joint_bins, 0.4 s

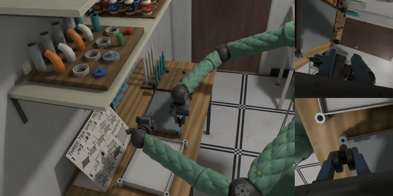R joints 61 13 -77 92 62 -96 162, 724 147 122, 0 0 -100, 100 3 0, 35. L joints 50 52 -55 85 -42 63 8, 846 271 251, 5 -96 -28, 1 -28 96, 35. Torso joints 781. Base. Camera 446 1260 1298, 29 -70 -65, -95 -30 -10

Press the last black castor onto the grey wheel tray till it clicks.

128 127 128 128 127 127 132 59 128 128 128 128 128 128 128 81 128 128 128 128
